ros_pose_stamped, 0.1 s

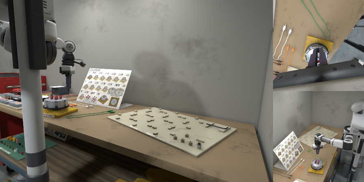R 557 182 165, -1 0 -100, -84 -55 0, 8. Base. Camera -174 -592 299, 90 42 -14, 43 -90 4
pose: {position: {x: 0.5566, y: 0.1818, z: 0.1646}, orientation: {x: 0.880, y: -0.475, z: -0.004, w: 0.000}}
gripper: {position: 0.0082}
base: {forward: 0.0000, left: 0.0000, turn_left: 0.000}

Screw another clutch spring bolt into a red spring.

pose: {position: {x: 0.5344, y: 0.2232, z: 0.1625}, orientation: {x: 0.914, y: -0.407, z: -0.003, w: 0.001}}
gripper: {position: 0.0000}
base: {forward: 0.0001, left: 0.0000, turn_left: 0.000}
